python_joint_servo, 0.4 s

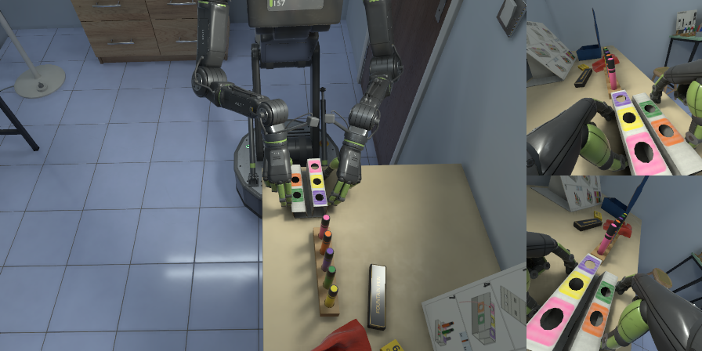R joints 34 11 -41 90 8 -77 48, 552 -48 35, 2 14 -99, 100 -6 1, 84, tips 11 -3 124, 20 97 125, 6 96 125, -10 41 66, -21 39 59. L joints 20 15 -27 93 21 -54 43, 550 62 21, 11 -50 -86, -99 -10 -7, 74, tips 10 -5 125, 20 -97 126, 6 -91 125, -10 -40 62, -21 -40 56. Torso joints 424. Base. Camera 1172 -109 967, -58 0 -81, 3 100 -3
right.servo_j([0.587, 0.193, -0.715, 1.574, 0.148, -1.341, 0.837])
right.gripper.move(0.084)
right.move_thumb(0.011, -0.003, 0.124)
right.move_index(0.020, 0.097, 0.125)
right.move_middle(0.006, 0.096, 0.125)
right.move_ring(-0.010, 0.041, 0.066)
right.move_little(-0.021, 0.039, 0.059)
left.servo_j([0.355, 0.255, -0.470, 1.622, 0.373, -0.945, 0.750])
left.gripper.move(0.074)
left.move_thumb(0.010, -0.005, 0.125)
left.move_index(0.020, -0.097, 0.126)
left.move_middle(0.006, -0.091, 0.125)
left.move_ring(-0.010, -0.040, 0.062)
left.move_little(-0.021, -0.040, 0.056)
torso.move(0.424)
base.move(0.000, 0.000, 0.000)

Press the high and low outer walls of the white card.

right.servo_j([0.589, 0.183, -0.722, 1.568, 0.153, -1.333, 0.836])
right.gripper.move(0.082)
right.move_thumb(0.017, 0.000, 0.125)
right.move_index(0.024, 0.095, 0.125)
right.move_middle(0.006, 0.094, 0.125)
left.servo_j([0.356, 0.247, -0.478, 1.617, 0.379, -0.937, 0.748])
left.gripper.move(0.079)
left.move_thumb(0.015, -0.001, 0.125)
left.move_index(0.024, -0.095, 0.126)
left.move_middle(0.006, -0.095, 0.125)
left.move_ring(-0.010, -0.041, 0.059)
left.move_little(-0.021, -0.041, 0.054)
